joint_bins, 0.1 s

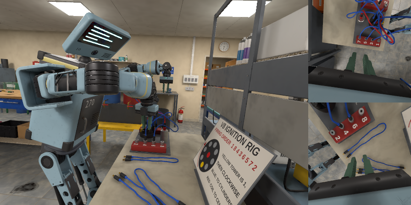R joints 114 32 -100 109 96 -78 4, 428 -96 199, 3 8 -100, 95 -30 0, 21. L joints 140 52 -123 71 -54 91 100, 517 401 351, -1 -26 -96, -100 7 -1, 21. Torso joints 493. Base. Camera 512 -855 455, -7 98 -16, 100 8 5

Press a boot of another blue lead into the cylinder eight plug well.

129 126 124 121 129 123 110 49 127 128 128 128 128 128 128 49 129 128 128 128
